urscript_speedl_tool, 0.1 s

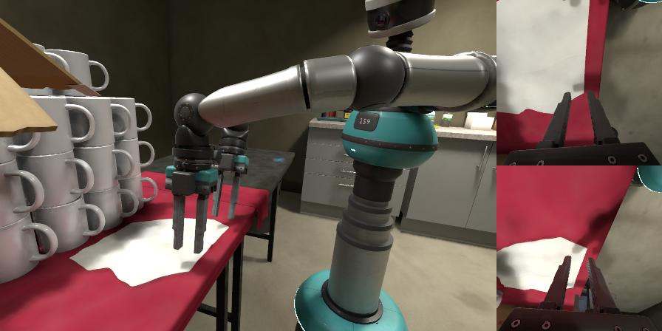R -48 263 511, -9 92 -39, 97 0 -24, 28. L -96 256 374, -4 99 -15, 97 0 -24, 28. Camera 303, 1 27 96, 100 -4 0

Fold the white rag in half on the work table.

speedl(in_tool([0.001, 0.002, 0.023, 0.00, 0.00, 0.00]), a=5) # right
rq_move(166) # right
speedl(in_tool([0.004, 0.001, 0.030, 0.00, 0.06, 0.04]), a=5) # left
rq_move(165) # left
